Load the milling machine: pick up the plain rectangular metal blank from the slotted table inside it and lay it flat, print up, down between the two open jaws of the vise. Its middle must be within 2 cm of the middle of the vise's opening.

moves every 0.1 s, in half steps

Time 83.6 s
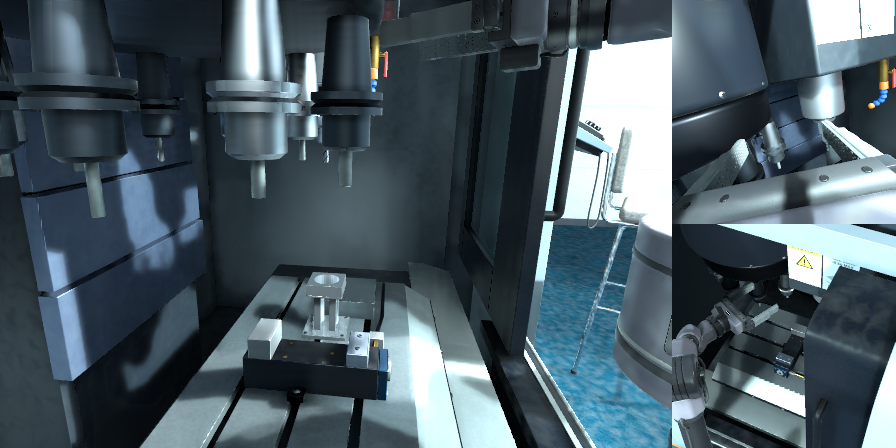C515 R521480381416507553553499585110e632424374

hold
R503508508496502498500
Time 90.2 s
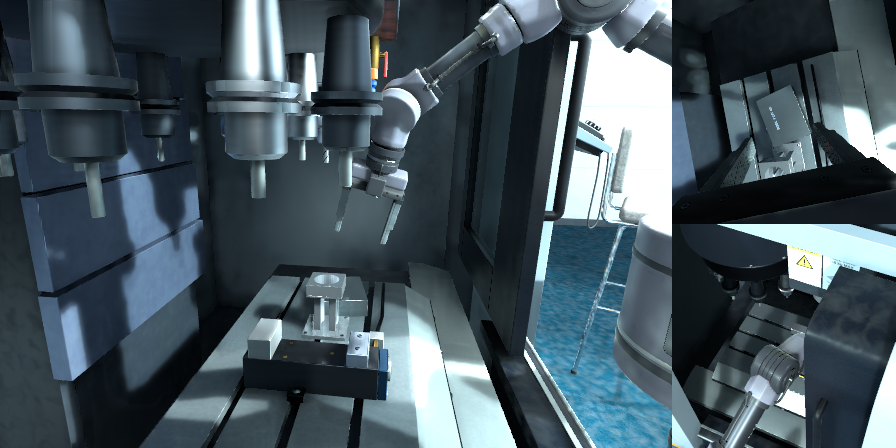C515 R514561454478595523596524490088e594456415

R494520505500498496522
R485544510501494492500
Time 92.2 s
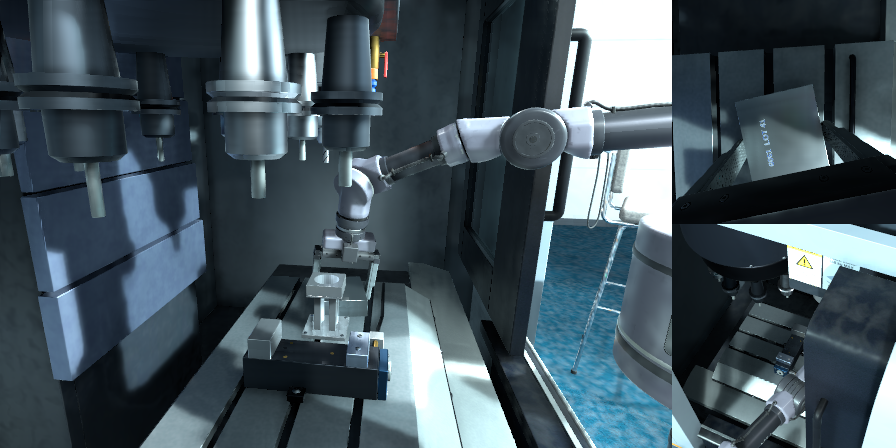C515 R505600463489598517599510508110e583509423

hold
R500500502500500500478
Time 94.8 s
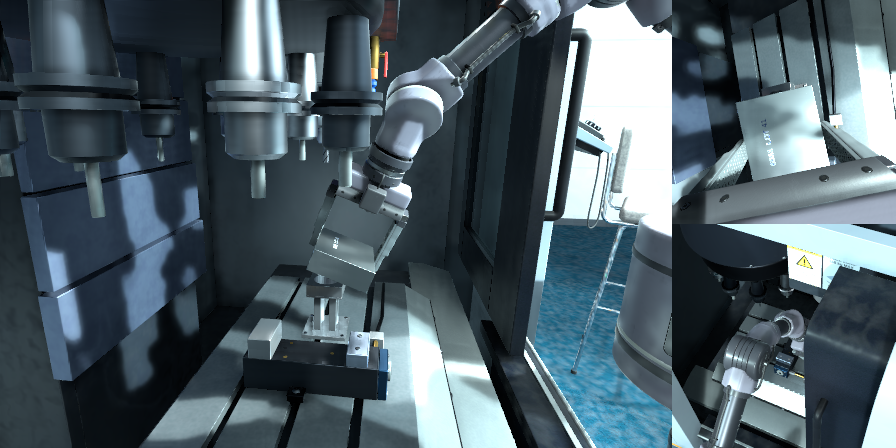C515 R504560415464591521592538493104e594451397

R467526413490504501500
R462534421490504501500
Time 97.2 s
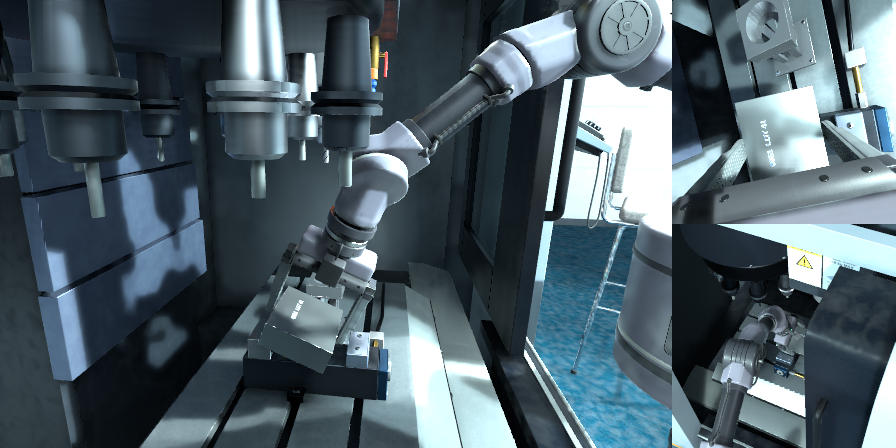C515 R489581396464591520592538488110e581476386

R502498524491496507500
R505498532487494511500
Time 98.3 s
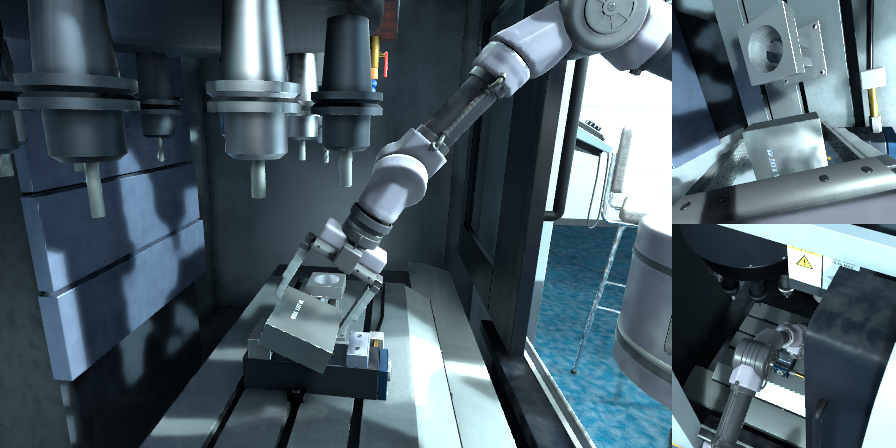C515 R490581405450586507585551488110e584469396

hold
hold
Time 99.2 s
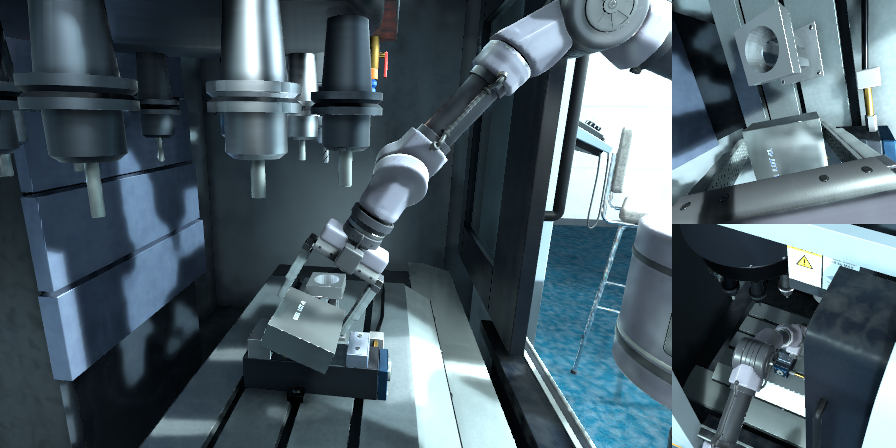C515 R492581404452587507586549488106e584468396

R519504490499500486500
R508506495498500484500
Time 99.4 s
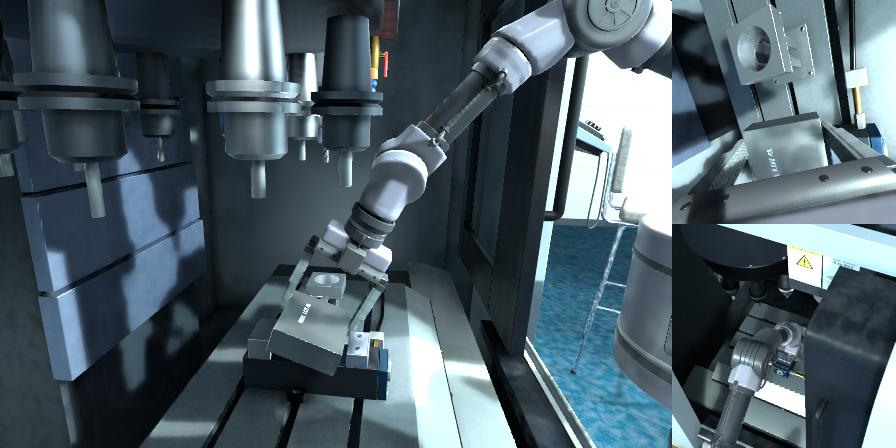C515 R494582403457590506589543488106e584468396

R500508498496498480500
R494508501496500482500
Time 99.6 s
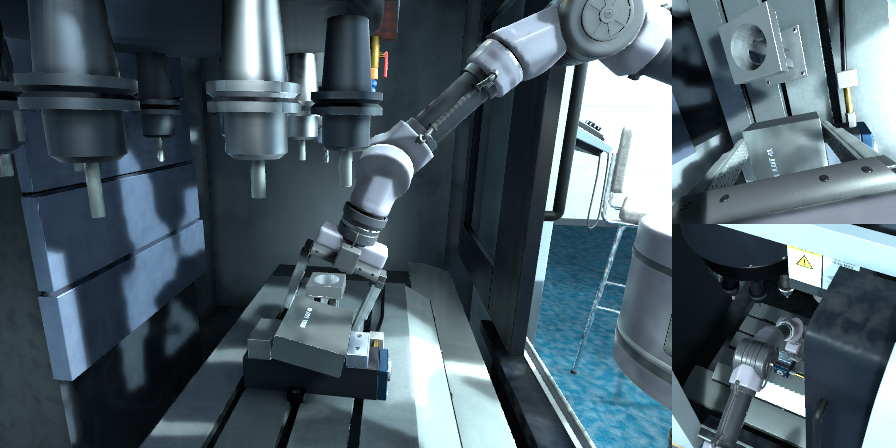C515 R495583403467594504593533488106e582472396

R492508503498502482500
R492506501498500484500
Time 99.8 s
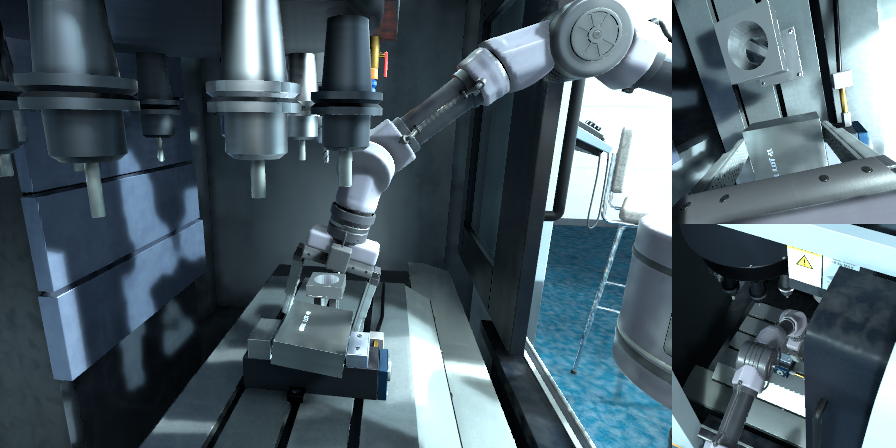C515 R495584403476597503596524487106e580478396

R492506501499500488500
R492504501499502494500
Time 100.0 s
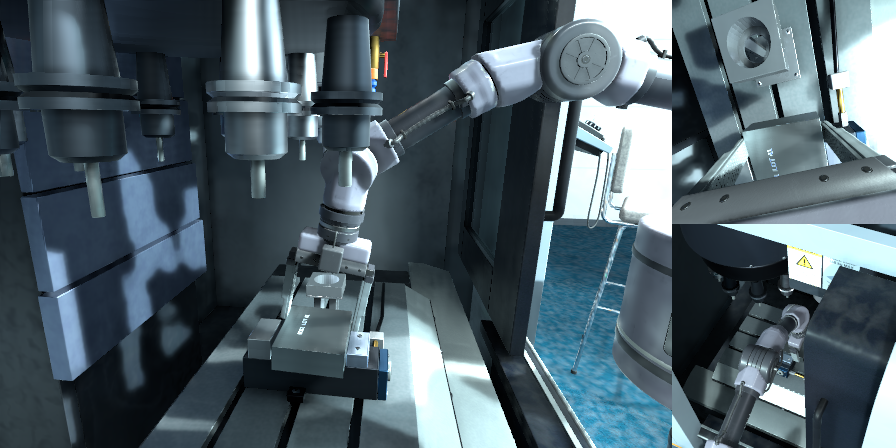C515 R495585403484599502598516488106e579485397

R494502501500502498500
R494500501500502502500
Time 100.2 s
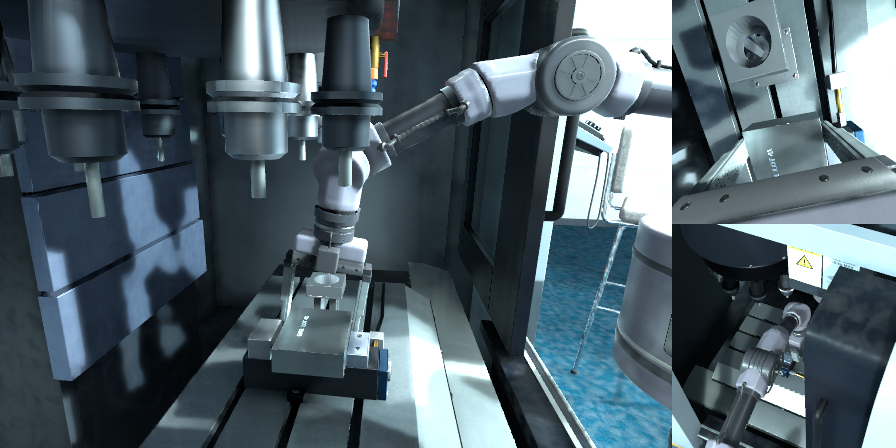C515 R495585403486599502598514487106e578488397

hold
hold
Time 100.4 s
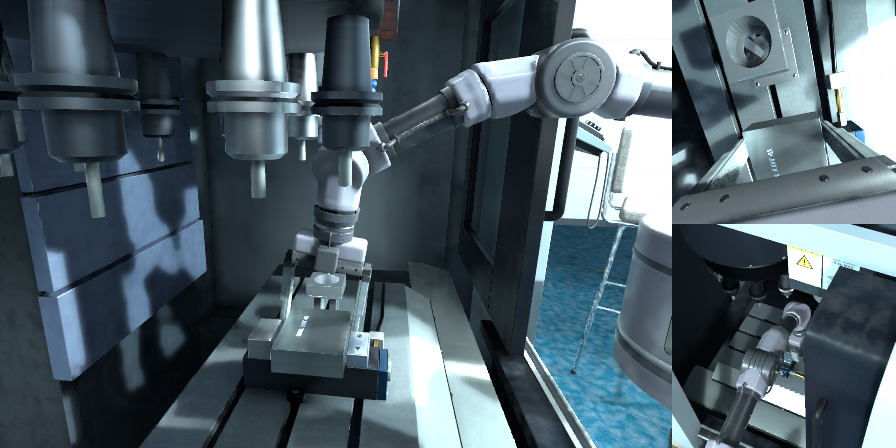C515 R495585403486599502598514487106e578489397

R494500501500500502510
hold
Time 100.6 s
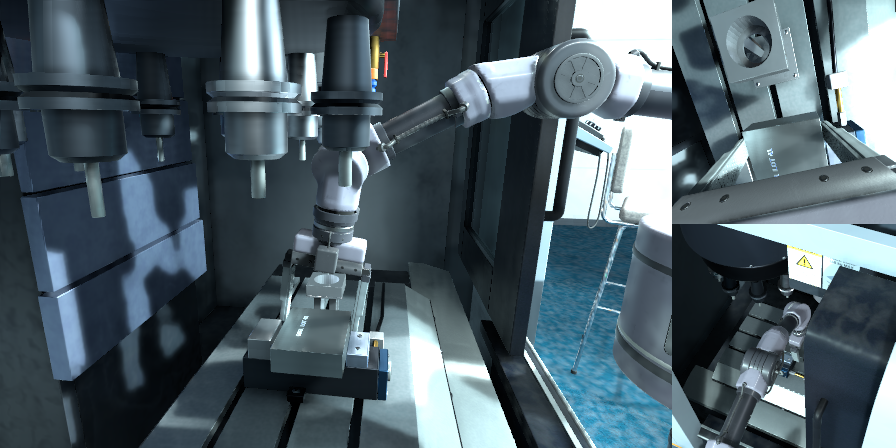C515 R494585403487599502598514487106e578489397

R496496500
R500482500
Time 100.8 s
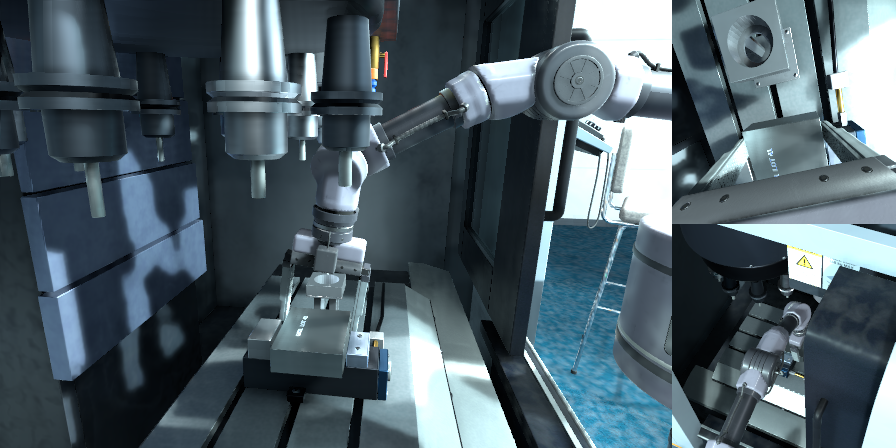C515 R494585403487599502598514487106e578489397

R506464499500502504500
R522454498501502510500
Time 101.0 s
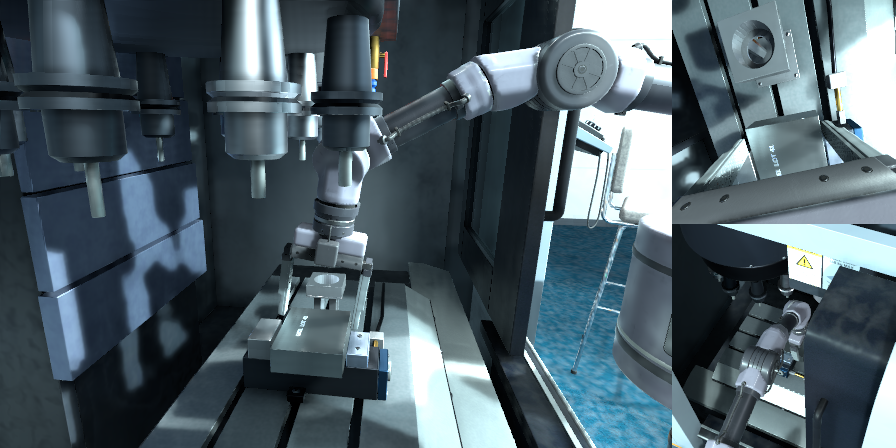C515 R495582403485599502598515487110e579484397

R538446494502500516500
R553444491504500522500
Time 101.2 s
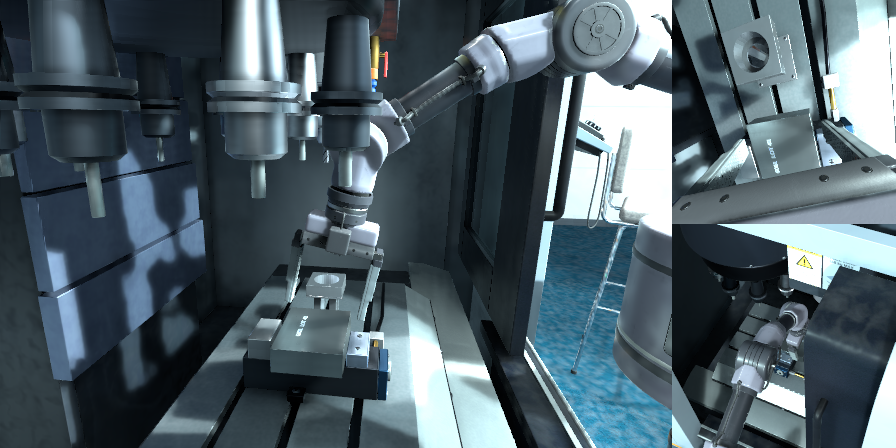C515 R498576402479598503597522487110e583471396

R563448490505500528500
R563454490505500528500
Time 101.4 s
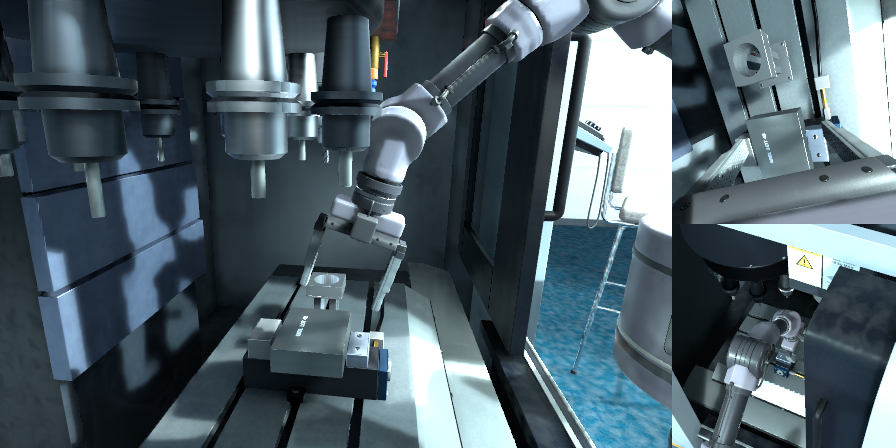C515 R505570401468595505594533487110e590457395

R557458492504500524500
R544470494502500516500
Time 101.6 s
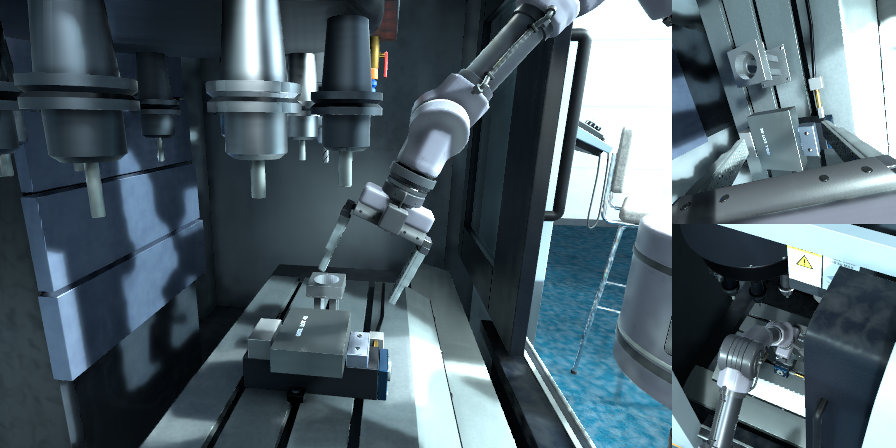C515 R510566400460592506591540487110e597447394

R530480495501500510500
R514492497500500504500
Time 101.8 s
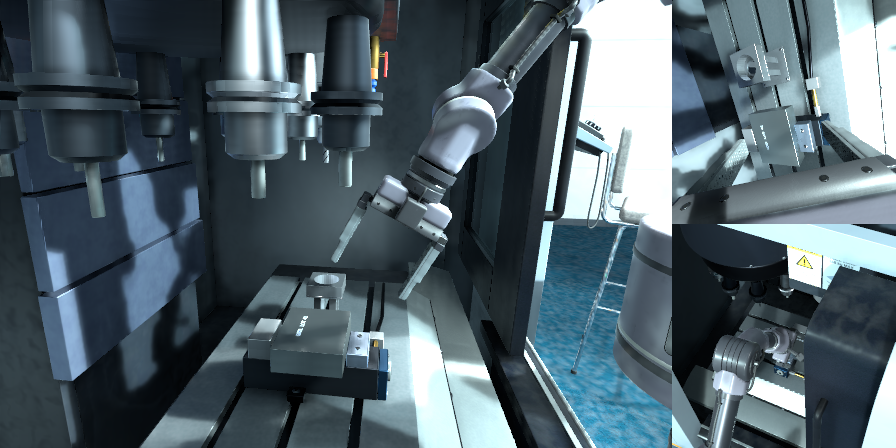C515 R514562400454588506588547488110e600443393

hold
R500502500
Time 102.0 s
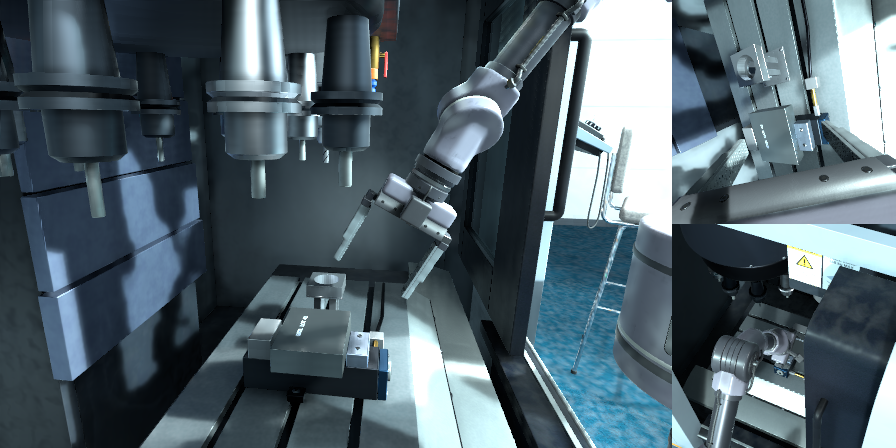C515 R515562399453588506587547488110e600443393

R500500500500500500500
hold
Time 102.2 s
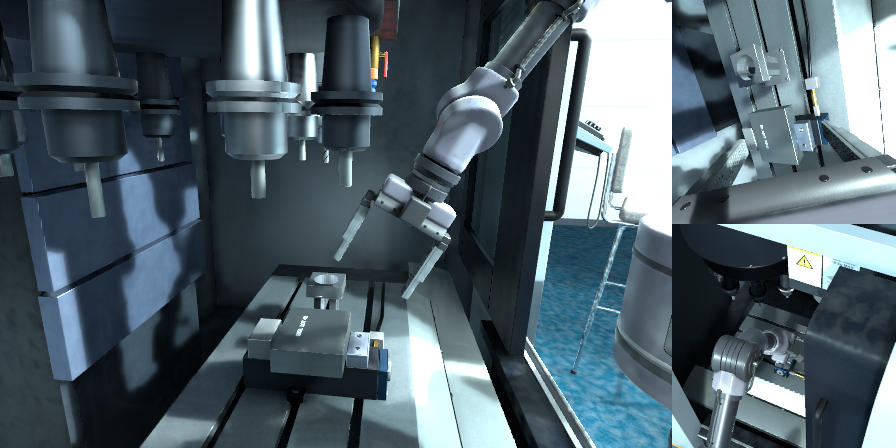C515 R515562399453588506587547488110e600443393

hold
hold
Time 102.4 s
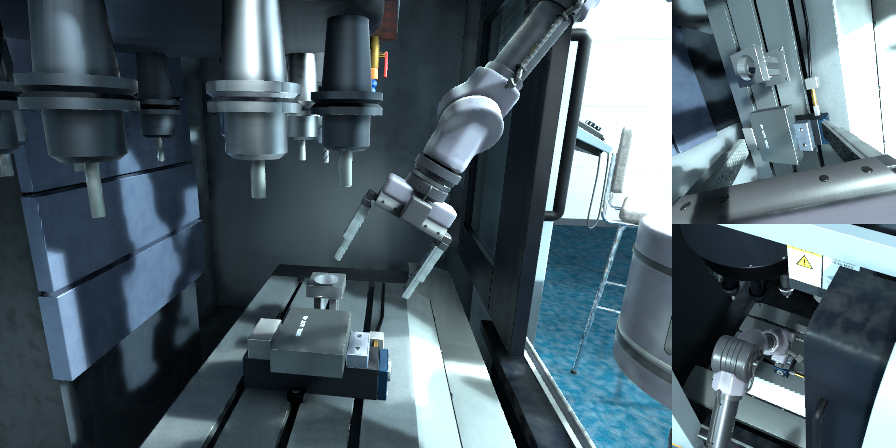C515 R515562399453588506587547488110e601443393

hold
hold
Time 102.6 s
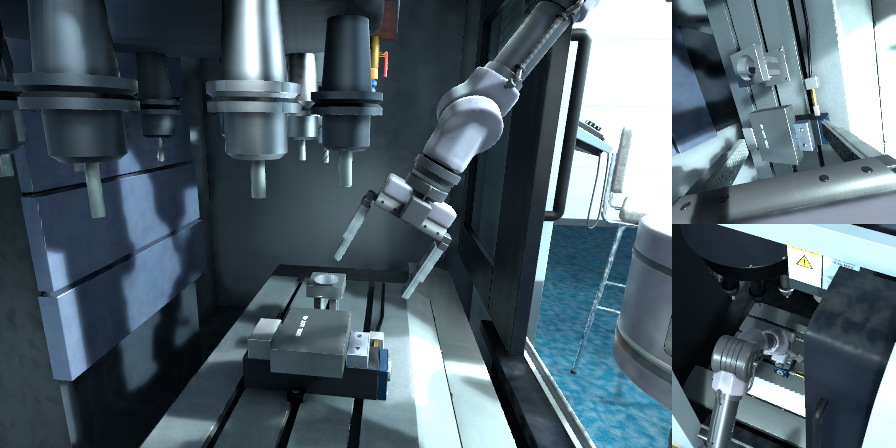C515 R515562399453588506587547488110e600443393

hold
hold
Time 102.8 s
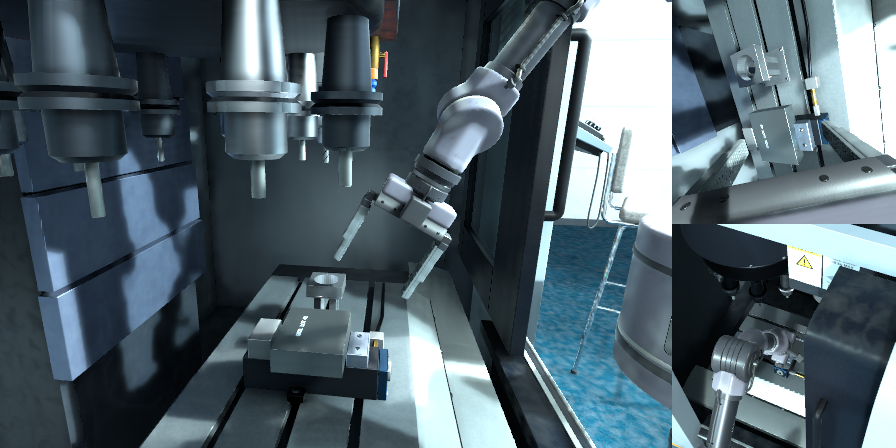C515 R515562399453588506587547488110e600443393

hold
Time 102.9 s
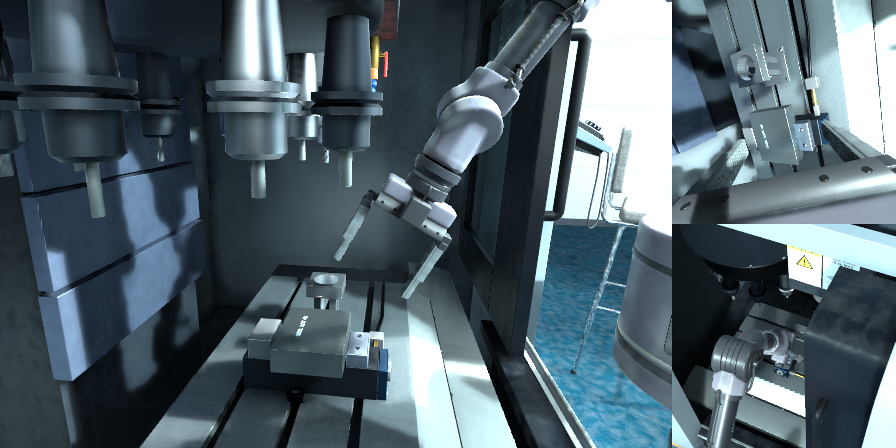C515 R515562399453588506587547488110e600443393

hold
hold
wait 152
done
